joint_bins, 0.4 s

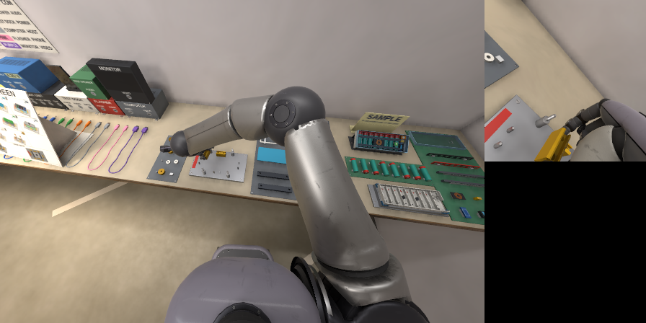R joints 118 -14 53 87 85 62 -65, 477 159 84, 0 0 -100, 98 -21 0, 22, tips 13 15 104, 12 63 105, 5 38 53, -8 36 47. Torso joints 765. Base. Head 2 58. Camera 120 3 599, 53 2 -85, 4 -100 0

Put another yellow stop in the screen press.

90 125 141 103 98 141 114 22 128 128 128 128 128 128 128 128 128 128 128 128 128 128 128 128 128 128
